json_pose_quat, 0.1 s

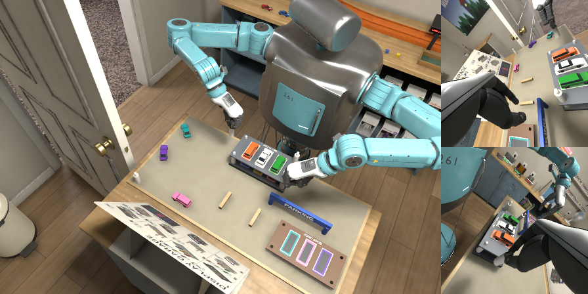R 385 -132 1026, 1 3 -100, 9 100 3, 0, tips 15 36 124, 16 56 125, 7 44 67. L 471 169 1049, 0 1 -100, -62 79 0, 11, tips 15 -29 124, 15 -65 126, 7 -43 74. Base. Camera 1009 279 1910, -48 -35 -81, -62 79 2
{"right": {"position": [0.385, -0.132, 1.026], "rotation": [0.003, 0.045, 0.999, 0.013], "gripper": 0.000, "thumb": [0.015, 0.036, 0.124], "index": [0.016, 0.056, 0.125], "middle": [0.007, 0.044, 0.067]}, "left": {"position": [0.471, 0.169, 1.049], "rotation": [0.002, -0.327, 0.945, 0.003], "gripper": 0.011, "thumb": [0.015, -0.029, 0.124], "index": [0.015, -0.065, 0.126], "middle": [0.007, -0.043, 0.074]}, "base": [0.000, 0.000, 0.000]}

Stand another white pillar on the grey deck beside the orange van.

{"right": {"position": [0.353, -0.104, 1.026], "rotation": [0.001, -0.025, 1.000, 0.017], "thumb": [0.016, 0.041, 0.122], "index": [0.017, 0.050, 0.124]}, "left": {"position": [0.471, 0.169, 1.050], "thumb": [0.015, -0.028, 0.125], "middle": [0.007, -0.044, 0.073]}}
